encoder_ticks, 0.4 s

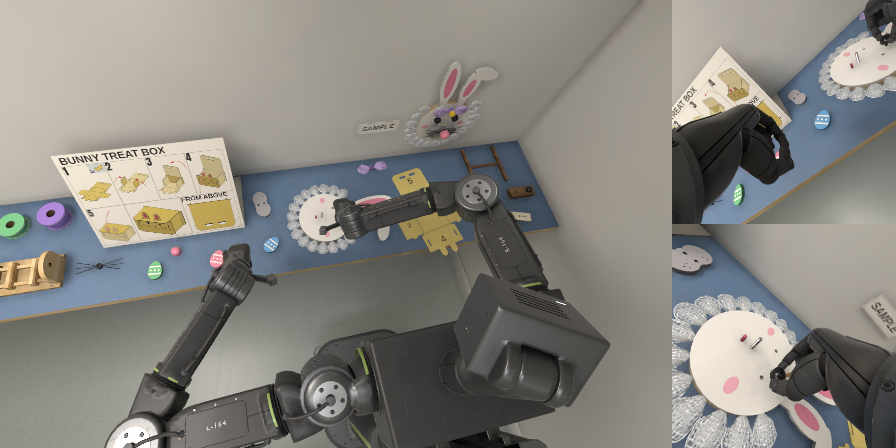R joints 91 3 -115 90 52 -71 106, 520 73 58, -1 0 -100, 100 -6 -1, 7, tips 13 26 104, 13 53 106, 6 38 53, -8 36 47, -19 35 43. L joints 107 100 -114 137 57 -59 46, 394 350 150, 0 0 -100, -100 0 0, 0, tips 14 -34 90, 17 -43 91, 6 -37 57, -8 -35 51, -18 -34 46. Torso joints 764. Base. Camera 99 236 1019, 38 -14 -91, -21 -98 7
3084,2080,743,3074,2638,1244,3250,7,13,26,104,13,53,106,6,38,53,-8,36,47,-19,35,43,3269,3185,750,3610,2697,1373,2568,0,14,-34,90,17,-43,91,6,-37,57,-8,-35,51,-18,-34,46,764,0,0,2048

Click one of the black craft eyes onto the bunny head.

3075,2060,743,3052,2634,1246,3253,0,13,34,102,14,45,103,6,38,54,-8,36,46,-19,36,43,3269,3185,749,3610,2697,1374,2567,0,15,-36,89,17,-41,91,6,-37,56,-9,-35,50,-18,-34,45,764,0,0,2048
